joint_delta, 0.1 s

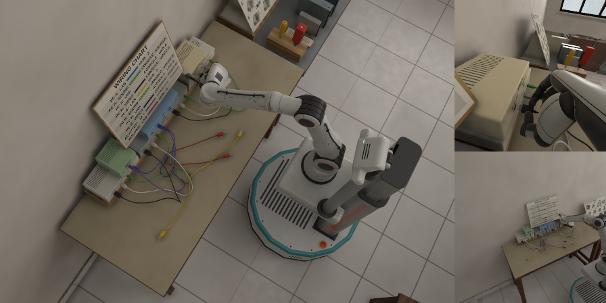R joints -12 20 97 -74 74 120, 714 -42 61, 44 -8 -89, -8 -100 5, 5, tips 25 47 155, 25 83 157, 9 65 89, -14 61 79, -31 59 72. Torso joints 375. Base. Camera 186 834 1973, 13 -31 -94, -85 -52 6

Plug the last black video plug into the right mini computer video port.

R500503497500500499495t501510496i502490495m500500500r499500500l501500500 B500500500
